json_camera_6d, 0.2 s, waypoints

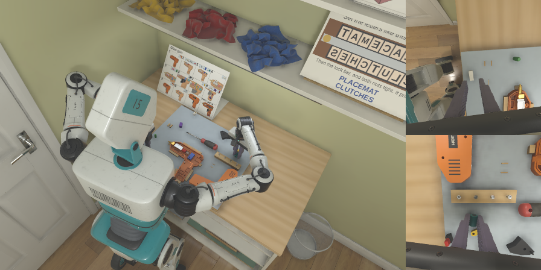R 181 104 1565, -4 61 79, -73 -56 39, 18. L -288 78 1505, -4 61 79, 50 -68 54, 28. Base. Camera 1342, 4 -61 -79
{"right": {"position": [0.181, 0.104, 1.565], "rotation": [-0.678, 0.565, -0.470, -0.734, -0.556, 0.390], "gripper": 0.018}, "left": {"position": [-0.288, 0.078, 1.505], "rotation": [-0.868, -0.415, 0.274, 0.496, -0.679, 0.542], "gripper": 0.028}, "base": [0.000, 0.000, 0.000]}

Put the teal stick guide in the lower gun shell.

{"right": {"position": [0.181, 0.107, 1.569], "rotation": [-0.678, 0.565, -0.470, -0.734, -0.556, 0.390], "gripper": 0.013}, "left": {"position": [-0.288, 0.078, 1.504], "rotation": [-0.868, -0.415, 0.274, 0.496, -0.679, 0.542], "gripper": 0.028}, "base": [0.000, 0.000, 0.000]}
